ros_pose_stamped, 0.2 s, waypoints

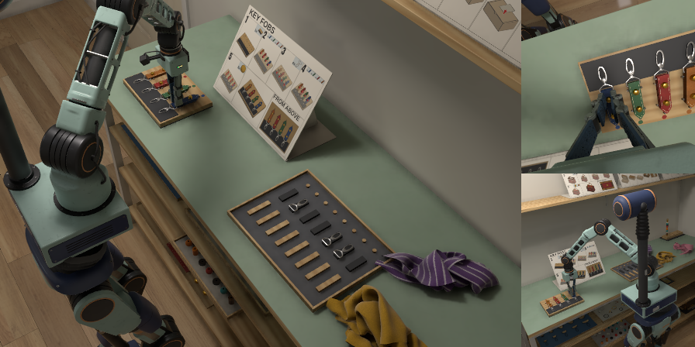R 455 342 904, -1 0 -100, -1 100 0, 12. Base. Camera -196 -1124 2211, 38 58 -72, 83 -55 0
pose: {position: {x: 0.4548, y: 0.3424, z: 0.9042}, orientation: {x: 0.003, y: -1.000, z: -0.002, w: 0.004}}
gripper: {position: 0.0118}
base: {forward: 0.0000, left: 0.0000, turn_left: 0.000}

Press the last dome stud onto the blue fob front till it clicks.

pose: {position: {x: 0.4548, y: 0.3424, z: 0.9061}, orientation: {x: -0.002, y: -1.000, z: -0.003, w: 0.004}}
gripper: {position: 0.0070}
base: {forward: 0.0000, left: 0.0003, turn_left: 0.000}
